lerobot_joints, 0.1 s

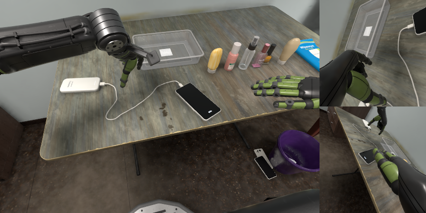R joints 95 121 -92 122 130 -62 -54, 271 -397 825, 12 20 -97, 67 70 23, 30, tips 56 104 74, 26 143 97, 4 153 102, -18 145 98, -40 122 85. L joints 97 15 -95 91 66 -68 39, 534 -27 811, 8 22 -97, -79 61 7, 59, tips 15 3 125, 15 -97 126, 6 -44 74, -10 -40 66, -21 -39 59. Torso joints 230. Camera 93 -20 1192, 60 -14 -79, -23 -97 0
{"right_j1.pos": 94.7, "right_j2.pos": 120.8, "right_j3.pos": -91.7, "right_j4.pos": 121.7, "right_j5.pos": 129.6, "right_j6.pos": -61.8, "right_j7.pos": -54.2, "right_grip.pos": 31, "right_thumb_x.pos": 55.8, "right_thumb_y.pos": 103.6, "right_thumb_z.pos": 74.3, "right_index_x.pos": 26.4, "right_index_y.pos": 143.4, "right_index_z.pos": 97.2, "right_middle_x.pos": 4.0, "right_middle_y.pos": 153.1, "right_middle_z.pos": 101.9, "right_ring_x.pos": -17.6, "right_ring_y.pos": 144.8, "right_ring_z.pos": 98.0, "right_little_x.pos": -39.8, "right_little_y.pos": 122.3, "right_little_z.pos": 85.5, "left_j1.pos": 96.9, "left_j2.pos": 15.5, "left_j3.pos": -94.6, "left_j4.pos": 90.7, "left_j5.pos": 66.2, "left_j6.pos": -68.2, "left_j7.pos": 39.1, "left_grip.pos": 61, "left_thumb_x.pos": 14.9, "left_thumb_y.pos": 3.3, "left_thumb_z.pos": 124.8, "left_index_x.pos": 14.9, "left_index_y.pos": -97.3, "left_index_z.pos": 125.5, "left_middle_x.pos": 6.4, "left_middle_y.pos": -43.8, "left_middle_z.pos": 74.4, "left_ring_x.pos": -9.7, "left_ring_y.pos": -40.1, "left_ring_z.pos": 66.0, "left_little_x.pos": -21.4, "left_little_y.pos": -38.8, "left_little_z.pos": 59.4, "t1.pos": 229.6}

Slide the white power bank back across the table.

{"right_j1.pos": 94.7, "right_j2.pos": 120.8, "right_j3.pos": -91.7, "right_j4.pos": 121.8, "right_j5.pos": 129.5, "right_j6.pos": -61.7, "right_j7.pos": -54.1, "right_grip.pos": 31, "right_thumb_x.pos": 56.5, "right_thumb_y.pos": 103.9, "right_thumb_z.pos": 74.6, "right_index_x.pos": 26.8, "right_index_y.pos": 143.0, "right_index_z.pos": 97.5, "right_middle_x.pos": 3.3, "right_middle_y.pos": 153.4, "right_middle_z.pos": 101.5, "right_ring_x.pos": -17.5, "right_ring_y.pos": 144.9, "right_ring_z.pos": 97.8, "right_little_x.pos": -39.9, "right_little_y.pos": 122.4, "right_little_z.pos": 85.4, "left_j1.pos": 98.9, "left_j2.pos": 18.6, "left_j3.pos": -97.6, "left_j4.pos": 93.0, "left_j5.pos": 63.0, "left_j6.pos": -71.7, "left_j7.pos": 44.6, "left_grip.pos": 61, "left_thumb_x.pos": 14.8, "left_thumb_y.pos": 2.5, "left_thumb_z.pos": 124.4, "left_index_x.pos": 14.9, "left_index_y.pos": -97.3, "left_index_z.pos": 125.5, "left_middle_x.pos": 6.4, "left_middle_y.pos": -43.8, "left_middle_z.pos": 74.5, "left_ring_x.pos": -9.8, "left_ring_y.pos": -40.2, "left_ring_z.pos": 65.6, "left_little_x.pos": -21.2, "left_little_y.pos": -38.8, "left_little_z.pos": 59.5, "t1.pos": 229.4}
